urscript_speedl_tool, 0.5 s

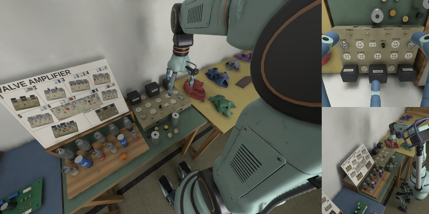R 76 330 417, 1 100 -1, -100 1 -3, 121, tips 0 -69 147, 59 35 147, -59 35 147. Base. Camera 629, 0 77 64, 100 0 0

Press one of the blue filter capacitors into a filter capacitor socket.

speedl(in_tool([0.037, 0.059, -0.022, 0.00, 0.00, -0.05]), a=5)
rq_move(90)
set_thumb([0.000, 0.025, -0.001])
set_index([-0.030, -0.018, 0.000])
set_middle([0.030, -0.018, 0.000])
set_base([0.000, 0.000, 0.000])
